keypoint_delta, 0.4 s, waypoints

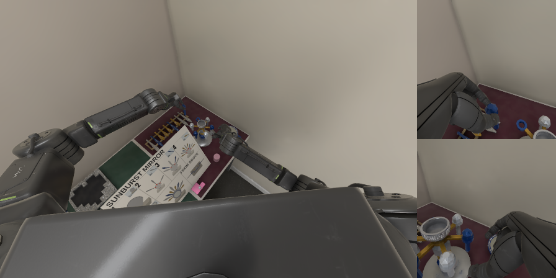R 42 620 381, -48 83 29, 51 -1 86, 32, tips 13 8 105, 13 70 106, 6 37 61, -8 33 53, -18 33 48. L -126 518 470, 47 88 9, 20 -1 -98, 7, tips 14 -26 104, 13 -55 105, 5 -37 56, -8 -35 50, -18 -34 45. Base. Head -5 61. Camera 781, 0 88 48, 100 0 0

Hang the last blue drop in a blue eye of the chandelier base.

R537552414497498496501499504t500499500i500501500m500500500r500500502l501500501 L562539528496500484507500472t500489497i501511497m500499498r500499497l500499498 B500500500
